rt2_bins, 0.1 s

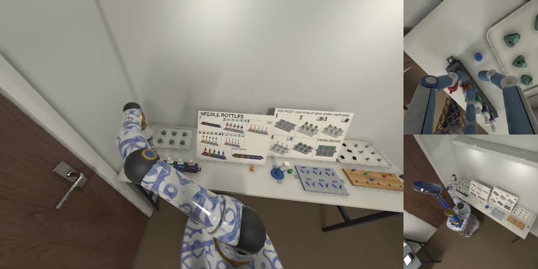R 550 336 894, -2 0 -100, 18 -98 0, 32, tips 0 -24 146, 20 12 146, -21 12 147. Base. Camera 19 135 1507, 67 -14 -73, -20 -98 0

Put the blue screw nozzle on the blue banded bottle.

0 132 127 121 128 128 164 198 128 128 128 128 128 128 128 128 128 128 128 128
